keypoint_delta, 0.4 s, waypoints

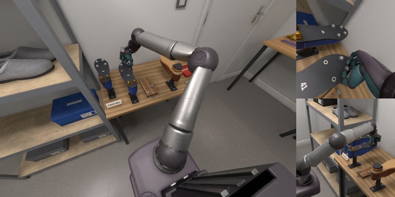R -143 460 646, 2 100 0, -81 2 59, 12, tips 17 28 106, 18 66 107, 6 44 71, -9 40 63, -22 39 57. Base. Camera 626, 0 79 61, 100 0 0

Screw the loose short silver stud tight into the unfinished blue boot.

R503499501494500520496499485t500503500i500494501m500500504r500500504l501500503 B500500500
